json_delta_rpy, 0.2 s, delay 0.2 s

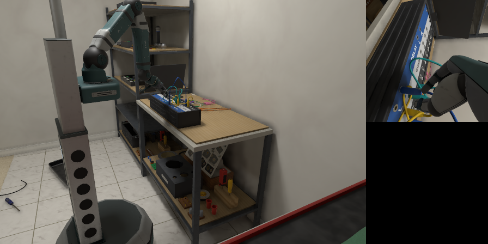R 505 126 948, 57 -32 -76, 53 84 5, 6, tips 15 30 125, 16 58 123, 6 43 74. Base. Camera -189 -1230 1339, 48 80 -35, 86 -51 0

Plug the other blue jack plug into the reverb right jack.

{"arm": {"position": {"x": 1.4, "y": -0.1, "z": 10.4}, "grip": 0.10, "thumb": {"thumb_x": -0.2, "thumb_y": 6.3, "thumb_z": 0.2}, "index": {"index_x": 1.3, "index_y": -11.8, "index_z": -0.7}}}
